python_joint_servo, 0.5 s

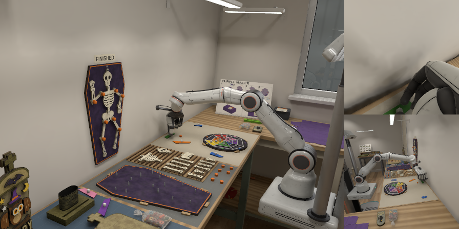R joints -5 42 62 -55 69 52, 834 -31 11, 1 0 -100, 62 -79 0, 5, tips 25 47 154, 25 87 157, 9 61 105, -14 57 93, -30 55 85. Torso joints 306. Base. Camera -105 1407 641, 52 -81 -28, -83 -56 5
arm.servo_j([-0.089, 0.734, 1.077, -0.960, 1.209, 0.914])
arm.gripper.move(0.005)
arm.move_thumb(0.025, 0.047, 0.154)
arm.move_index(0.025, 0.087, 0.157)
arm.move_middle(0.009, 0.061, 0.105)
arm.move_ring(-0.014, 0.057, 0.093)
arm.move_little(-0.030, 0.055, 0.085)
torso.move(0.306)
base.move(0.000, 0.000, 0.000)

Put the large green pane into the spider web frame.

arm.servo_j([-0.090, 0.740, 1.091, -0.959, 1.185, 0.937])
arm.gripper.move(0.003)
arm.move_thumb(0.025, 0.050, 0.153)
arm.move_index(0.026, 0.083, 0.155)
arm.move_middle(0.009, 0.062, 0.103)
arm.move_ring(-0.014, 0.057, 0.092)
arm.move_little(-0.029, 0.056, 0.084)
